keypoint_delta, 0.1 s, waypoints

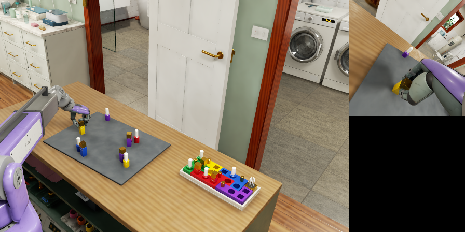R -411 914 1401, 0 100 0, 78 0 63, 19, tips 15 29 122, 24 62 123, 6 63 123, -8 31 78, -18 32 70. Base. Camera 982, 3 52 86, 100 -5 0

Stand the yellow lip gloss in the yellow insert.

R499500500512500510488500490t501517494i499492498m500492497r500499496l502499496 B500499500
